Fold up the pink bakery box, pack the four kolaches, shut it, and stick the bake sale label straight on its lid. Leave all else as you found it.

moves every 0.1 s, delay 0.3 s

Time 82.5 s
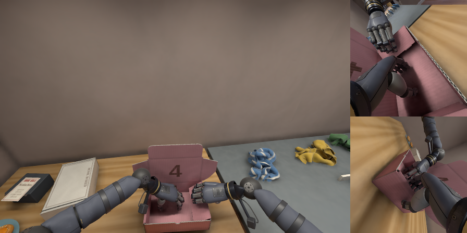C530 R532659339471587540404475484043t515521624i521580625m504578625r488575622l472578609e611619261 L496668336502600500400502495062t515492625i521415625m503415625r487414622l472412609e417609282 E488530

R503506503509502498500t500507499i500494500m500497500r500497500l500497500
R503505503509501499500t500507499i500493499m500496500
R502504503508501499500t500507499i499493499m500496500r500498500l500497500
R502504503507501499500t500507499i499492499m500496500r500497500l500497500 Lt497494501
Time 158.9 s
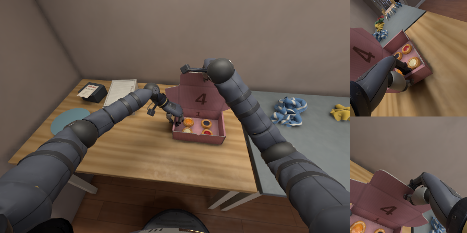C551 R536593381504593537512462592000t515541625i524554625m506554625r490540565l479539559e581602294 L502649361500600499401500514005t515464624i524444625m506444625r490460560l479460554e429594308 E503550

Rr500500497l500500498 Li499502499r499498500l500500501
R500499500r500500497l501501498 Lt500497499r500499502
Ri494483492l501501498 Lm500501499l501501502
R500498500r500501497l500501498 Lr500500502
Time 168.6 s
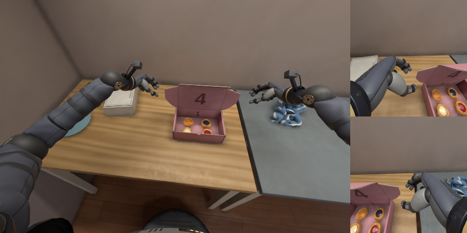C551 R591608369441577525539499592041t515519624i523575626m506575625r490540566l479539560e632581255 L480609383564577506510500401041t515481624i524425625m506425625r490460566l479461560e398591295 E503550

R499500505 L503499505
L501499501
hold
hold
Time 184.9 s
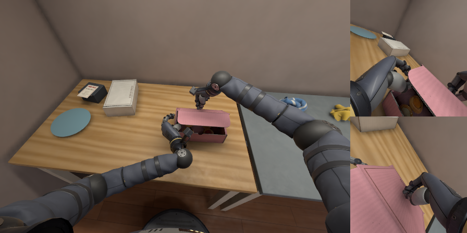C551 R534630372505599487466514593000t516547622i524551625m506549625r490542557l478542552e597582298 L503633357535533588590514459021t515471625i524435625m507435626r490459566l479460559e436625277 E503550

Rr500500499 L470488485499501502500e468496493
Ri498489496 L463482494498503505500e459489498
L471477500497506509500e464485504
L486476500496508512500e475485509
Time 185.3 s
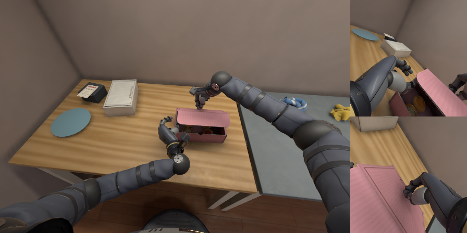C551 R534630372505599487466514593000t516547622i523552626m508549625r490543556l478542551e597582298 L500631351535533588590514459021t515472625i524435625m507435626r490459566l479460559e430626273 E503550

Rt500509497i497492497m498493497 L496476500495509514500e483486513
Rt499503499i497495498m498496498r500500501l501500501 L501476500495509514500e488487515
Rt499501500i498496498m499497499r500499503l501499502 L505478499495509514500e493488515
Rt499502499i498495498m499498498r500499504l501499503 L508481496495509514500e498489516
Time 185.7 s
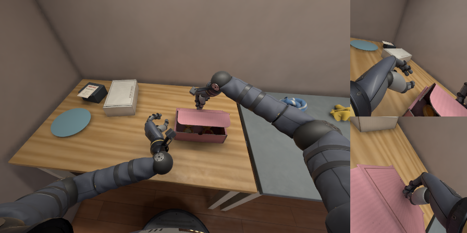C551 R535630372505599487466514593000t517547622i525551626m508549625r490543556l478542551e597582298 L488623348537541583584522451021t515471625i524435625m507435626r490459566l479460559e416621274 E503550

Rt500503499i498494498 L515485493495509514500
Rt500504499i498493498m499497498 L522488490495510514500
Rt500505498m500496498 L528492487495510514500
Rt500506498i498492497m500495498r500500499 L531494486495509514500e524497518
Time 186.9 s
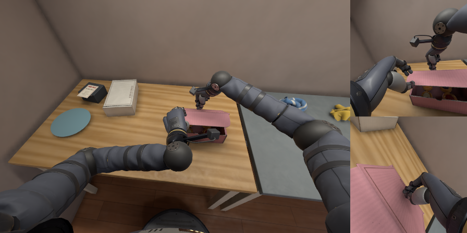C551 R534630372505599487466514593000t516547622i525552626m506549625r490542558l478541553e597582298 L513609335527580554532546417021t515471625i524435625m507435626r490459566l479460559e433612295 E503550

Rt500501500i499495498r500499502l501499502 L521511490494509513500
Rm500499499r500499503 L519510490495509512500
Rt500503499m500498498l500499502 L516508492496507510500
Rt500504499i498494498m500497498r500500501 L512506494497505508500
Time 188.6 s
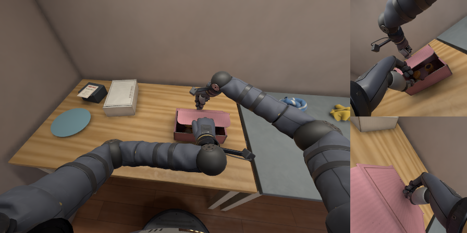C551 R534630371505599487466514593000t516547622i525552626m506549625r490541560l478540555e597582298 L531618325504593537492537408012t515467625i524439625m507440626r490459566l479460559e452608300 E503550

R500501499t501508496i498491496m500495497r500501498 L500512507503500500500i500505500
Rt501507497m500494497l500500499 L500516504506500499500t500496498i500501499m500501499
Rt500502500i498494498m500497499 L500517504507500499500t500494498i500502499m499502499r500500498l500500499
R499502498t499500500i498495498r500499501l500500501 L500517505507500500500t500494498r500500497l500500498
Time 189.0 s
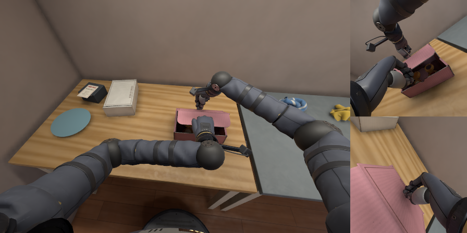C551 R534630371505599487466514593000t516548622i524552626m506549624r490542560l479540554e597582298 L532620329504593537492538408000t515460625i524445626m507447626r490459566l479460559e451608300 E503550

Rr500499502 L500516506508500500500t500494498l500500497e496502499
R500502498l501499502 L500516508509500499500i499502500m500502499r500500497e496501499
R500502498r500500502 L500516509509500499500l500500498e496502498
R500503498 L501516510510500499500r500499498
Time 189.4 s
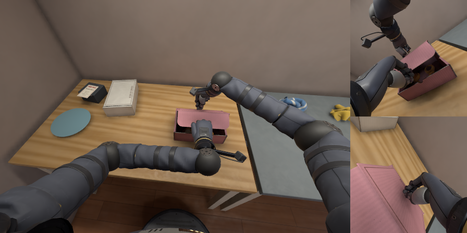C551 R534630371505599487467514593000t516548622i525553626m506549625r490542558l478541553e597583298 L532627332504589546492546412000t515458625i524447625m506450625r490459565l479460558e448610298 E503550

Rm500498499 L501515510511500499500
R500503498t500502500i498494498 L501514511510500499500i500501499
R500503498t500503499i498493498m500497498r500500499 L501513513509500499500r499500499
R500503497t500504499l500501499 L501511513508500499500
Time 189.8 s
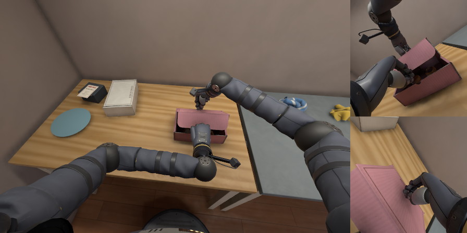C551 R535630371505599487467514593000t516547622i525553626m506548625r490541561l479540555e598583298 L532634336505581558492559419000t515458624i523448625m506451625r490459562l479460556e447611297 E503550

R499505496t500505498i498492497m500496498 L501507508505500499500r500500499
R499508495t500506498i497491497m500496498r500501498l500501499 L500503502
R499511493t500507497i497491496m499495497l500500499 L500500499
R500512491t500509496i497491496l500500499 L499500498500500500500
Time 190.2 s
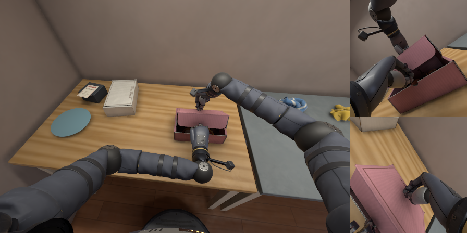C551 R535631370505599487467514593000t516548622i525553626m506549625r490541561l479540555e598583297 L533639341506572569493570428000t515458624i524448625m506451625r490459561l478460555e447612296 E503550

R505515488i497490496m499494497r499500499l500500499 L499500499t500495498m499500500
R510515488499500500500t501510496i497489496m500494497r499500498l500501499 L500501499
R509517488t501511495i497487495m500494496l500501498 L500499498t501495498m500499500
R505519491t501512495m500493496r500501498 L500498496
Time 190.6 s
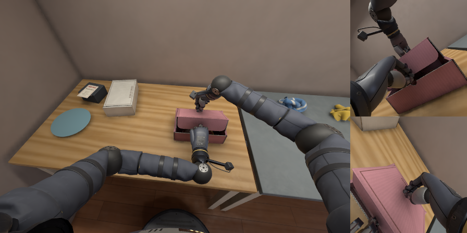C551 R534632369505599488467513593000t516548622i524553626m506548624r490542559l478541554e599584296 L533640341507571570494571430000t515458624i523449625m506451625r490459560l478460555e448613296 E503550

R495521490 L499495492e499499501
R487522488i495487495 L499492487m500497501e499499501
R488517491 L498489482e499501500
R495509496t500504498i497494498m500498499r500501498l500501498 L498487479e500502498
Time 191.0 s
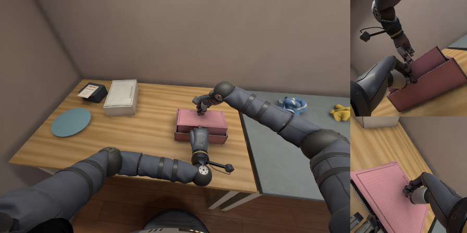C551 R536636366503599489467512594000t517549622i526554627m505548624r490542557l478542552e602586294 L533640340507571571494571430000t516459624i523449625m505454623r490459560l478460555e448613295 E503550

R499507498t499496501i500499500m500502501 L498491486
Rt499496500r500500501l501499501
R499507499r500499504l501498503 L500501501
Rt498498500r500498504l501498504
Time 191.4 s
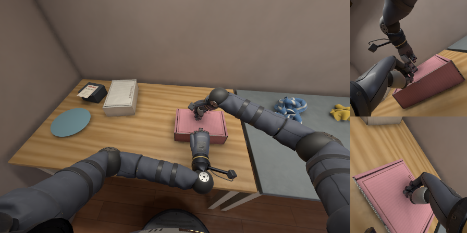C551 R533641363504599488467513593000t516548622i524551626m506547624r490543556l478542551e600589293 L532635332507570571494571430000t516457624i524448625m506450625r490459560l478460555e447613295 E503550

Rt498498500i501500500m499502501r500499503 Lm500501500
Ri501501500m499503501
R500504498t499495500i501503501m499505502r500500501l500500501 L498498500t500498499i500499500m501500500r500500501
R502498499t499486502i503512503m499514503r500499503l500500502 L496495501t500507501i501492501m501492501r500500502l501500502
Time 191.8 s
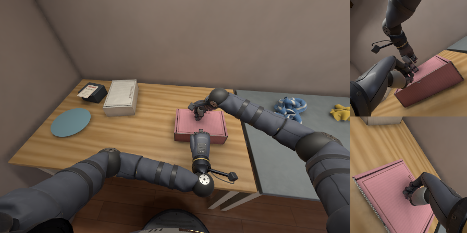C551 R533641363504599488467513593000t515545622i524550625m505547624r490542558l478540553e600589293 L532635331507571570494571430000t516457624i524448625m506450625r490459560l478460555e447614295 E503550

R505488500t499476502i503520502m500523503r500498504l501498503 L494491501t500517501i500484501m501483501r500500503l500500503
R509476503500498500500t499477501i501522500m501522500r500498504l501498503 L492487501t500519500i500484500m500482500r499500503
R513470502501493501500t500486500i499515498r500499503l501499503e514483499 L488482501t500514500m500487500r500500502l500500502e487502497
R516471499501487502500i498508498m501506499r500500502e519482495 L484478501t499506500r500500502e484502496
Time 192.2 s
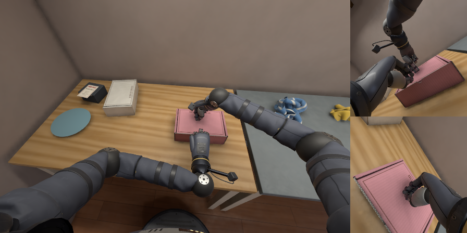C551 R533641363504599487467513593000t515544621i525551626m504550625r490542560l478540554e600589293 L531634331507571570494571430000t516458624i524447625m506449625r490459561l478460555e446613295 E503550

R517475497502484503500m501501500 L482477502501499500500t499502500l501500501
R515479496502483503500t501500501i499500500r500501501l500501501 L480477504502499501500r500501501
R515484496502483503500 L479479506502498501500r500501501
R514485496502483503500t501501501 L478481507502497501500
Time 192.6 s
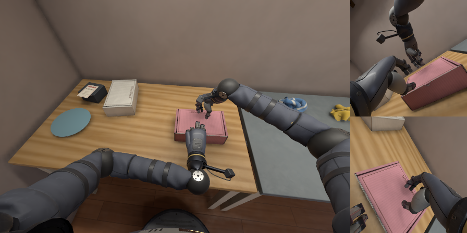C551 R537632363505599488460513591039t514520623i526573626m505574626r490539565l479538558e606583292 L527628331507571570494570429031t516476624i524430625m507430626r490459564l478461558e441613294 E503550

R514486496501483503500t500502500i499499499m500499499 L477482507503497501500e483500497
R513487496501482503500 L476483507504497502500e482501495
R513487495502482502500t500501500 L476484508504497502500e482497498
R513487495502483502500 L476485509504496502500e482492502
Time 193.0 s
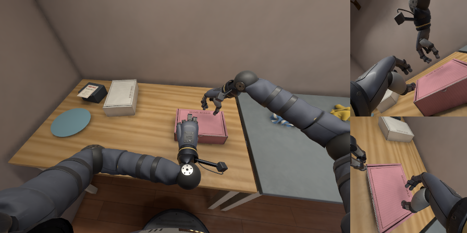C551 R544623362503600492438508578040t515519624i525574626m506574626r490540566l479539560e612579288 L518618333504569572495572431032t515477624i524430625m507429626r490460566l479461559e434611296 E503550

R514488496501483503500 L476485509504496502500e482495498
R514488496501483503500 L476485509504496501500e482501492
R513487495502482503500 L476485508503497501500e482500493
R513487495502482503500 L475485508504497502500e482494498
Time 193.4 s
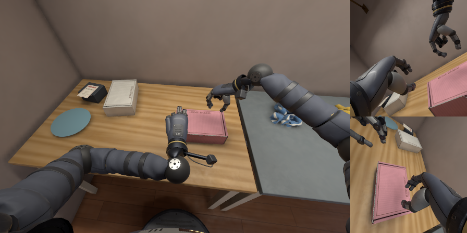C551 R550617359501600496418503557037t515521624i524573625m506573625r490540566l479539560e616577285 L507610337499565576496576435032t515477624i524430625m507429626r490460566l479461559e427609295 E503550

R514487495502483502500 L475484509504496502500e482490501
R514488496501483502500 L476485509504496502500e483490501
R513488496501483503500 L477485508504496502500e483490500
R512488496502484503500 L478486508503496502500e483490500
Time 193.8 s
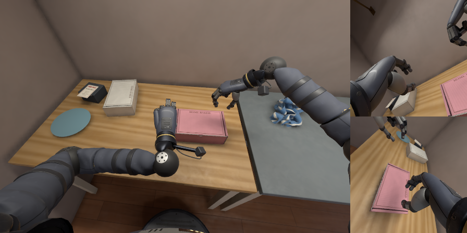C551 R556611358497600498406497534037t515521624i524573625m506573625r490540566l479539560e617576284 L496603341494561579497579439032t515477624i524430625m507429626r490460566l479461559e418608294 E503550

R511489496502486502500 L480488507503497501500
R509492497501488501500 L484490506502498501500
R506494498500491501500 L488493504502498501500
R503496499500495501500 L493496502
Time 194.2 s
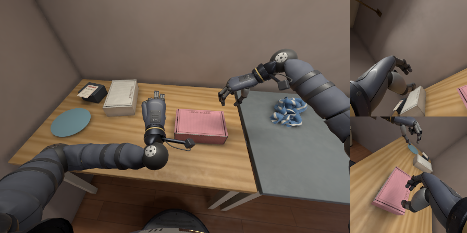C551 R562606356493600500401493509037t515521624i524573625m506573625r490540566l479539560e617574285 L486597345487556582498582443032t515477624i524430625m507429626r490460566l479461559e411604294 E503550

R502499499500498500500 L497498501
hold
hold
L500500500
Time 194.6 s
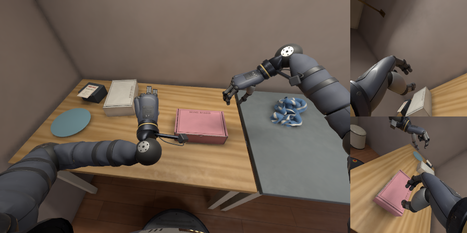C551 R564603355491600500400491496037t515521624i524573625m506573625r490540566l479539560e616573287 L480594347485554583499584445032t515477624i524430625m507429626r490460566l479461559e407602293 E503550

hold
B505500495
B517500483
B532499467
R503503505 B542498457
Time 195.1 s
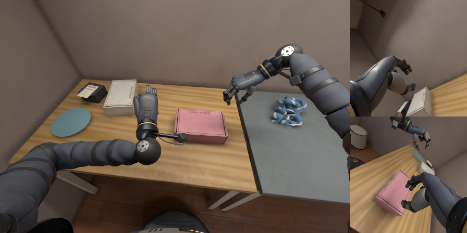C551 R565603355491600500401491495037t515521624i524573625m506573625r490540566l479539560e616573287 L480593347485554583499584445032t515477624i524430625m507429626r490460566l479461559e407601293 E503550

L503503506 B541498458
B531499471
B514500487
R495495492
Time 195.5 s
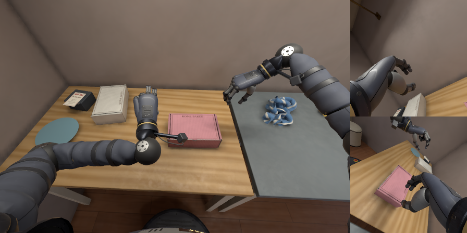C551 R565602355492600500400492495037t515521624i524573625m506573625r490540566l479539560e618573289 L480593348485554583499584446032t515477624i524430625m507429626r490460566l479461559e409602299 E503550

L496496489
hold
hold
R502505507
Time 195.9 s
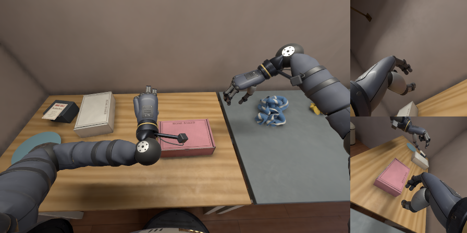C551 R565604353491600499401491495037t515521624i524573625m506573625r490540566l479539560e615573282 L480594346484555582499583444032t515477624i524430625m507429626r490460566l479461559e406601289 E503550

hold
hold
hold
hold
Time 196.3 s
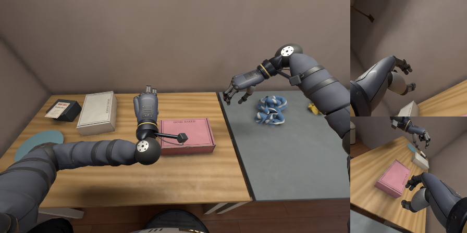C551 R564603355491600500401491495037t515521624i524573625m506573625r490540566l479539560e616573286 L480594347485554583499584445032t515477624i524430625m507429626r490460566l479461559e407601292 E503550

hold
R500506502e500505500 L500506502e500504500
R500512500e500512500 L500512501e500512500
R500519499e500519500 L500519499e500519500
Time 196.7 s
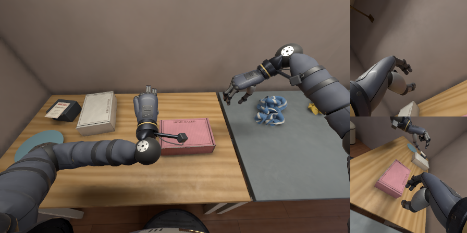C551 R565603355491600500400491495037t515521624i524573625m506573625r490540566l479539560e616573288 L480593348485554583499584445032t515477624i524430625m507429626r490460566l479461559e407601294 E503550

R500524500e500523500 L500524499e500523499
R500527500e500524500 L500527500e499524498
R500524500e500523500 L500524501e500523499
R500522500e500522500 L500522500e500522499
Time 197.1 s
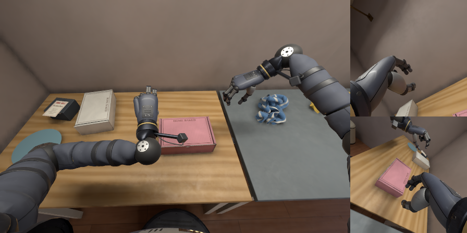C551 R565603355491600500400491495037t515521624i524573625m506573625r490540566l479539560e616573287 L480594347485554583499584445032t515477624i524430625m507429626r490460566l479461559e407602293 E503550

R500520500e500521500 L500520499e500521500
R500520500e500520500 L500520499e500521500
R500518500e500520500 L500519500e500520501
R500514500e500518501 L500514500e500518503
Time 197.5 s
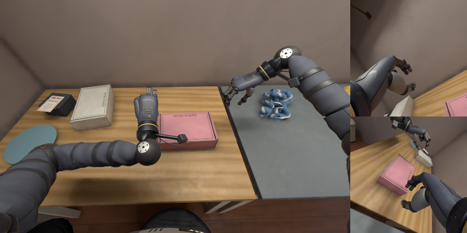C551 R565605355491600500400491495037t515521624i524573625m506573625r490540566l479539560e616574286 L480595347485554583499584445032t515477624i524430625m507429626r490460566l479461559e407602292 E503550

L500506500
hold
hold
hold
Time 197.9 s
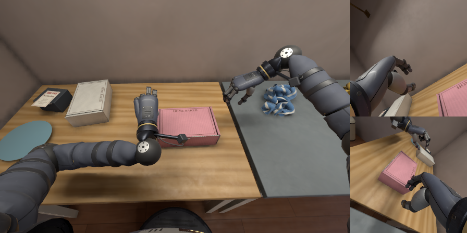C551 R565604355491600500400491495037t515521624i524573625m506573625r490540566l479539560e616575287 L480595347485554583499584445032t515477624i524430625m507429626r490460566l479461559e407603293 E503550

hold
hold
L499500501
L498499504501500499500
